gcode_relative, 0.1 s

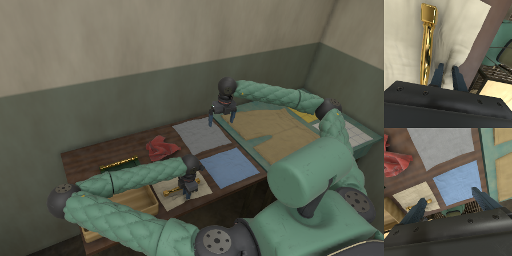R 734 -93 260, 0 0 -100, 0 -100 0, 110. L 534 148 13, 0 0 -100, -99 -15 0, 22. Camera -224 486 1073, 72 -32 -62, -35 -93 7

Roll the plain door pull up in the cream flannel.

T1 G91 G1 X-0.3 Y-0.1 Z0.2
T2 G91 G1 X-1.9 Y-0.4 Z0.0 A0.0 B0.0 C0.0 S38.3
